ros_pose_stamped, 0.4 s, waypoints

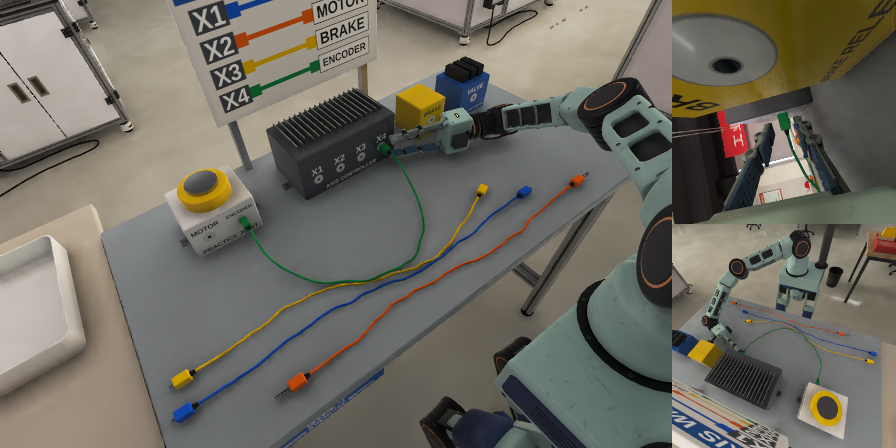R 628 -115 53, 34 94 -3, -1 -3 -100, 36. Base. Camera 59 392 651, 58 -30 -76, -56 -83 -9
pose: {position: {x: 0.6283, y: -0.1153, z: 0.0526}, orientation: {x: -0.707, y: 0.124, z: -0.123, w: 0.685}}
gripper: {position: 0.0359}
base: {forward: 0.0000, left: 0.0000, turn_left: 0.000}

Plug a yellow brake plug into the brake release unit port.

pose: {position: {x: 0.5950, y: -0.1564, z: 0.0843}, orientation: {x: -0.775, y: 0.163, z: -0.104, w: 0.601}}
base: {forward: 0.0002, left: 0.0000, turn_left: 0.000}
